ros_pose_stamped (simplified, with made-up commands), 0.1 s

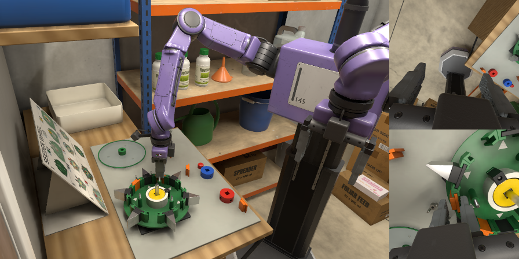R 464 -371 93, 0 0 -100, 81 59 0, 23. L 525 125 422, 0 0 -100, 0 -100 0, 94. Base. Camera 1067 184 770, -70 -49 -52, -61 79 7
right_pose: {position: {x: 0.4638, y: -0.3712, z: 0.0930}, orientation: {x: 0.455, y: 0.891, z: 0.000, w: 0.001}}
right_gripper: {position: 0.0228}
left_pose: {position: {x: 0.5245, y: 0.1246, z: 0.4224}, orientation: {x: -1.000, y: 0.000, z: 0.000, w: 0.000}}
left_gripper: {position: 0.0940}
base: {forward: 0.0000, left: 0.0000, turn_left: 0.000}

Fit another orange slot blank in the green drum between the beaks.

right_pose: {position: {x: 0.4641, y: -0.3713, z: 0.0928}, orientation: {x: 0.454, y: 0.891, z: -0.003, w: -0.001}}
right_gripper: {position: 0.0278}
left_pose: {position: {x: 0.5252, y: 0.1243, z: 0.4223}, orientation: {x: -1.000, y: 0.000, z: 0.000, w: 0.000}}
base: {forward: 0.0002, left: 0.0001, turn_left: 0.000}
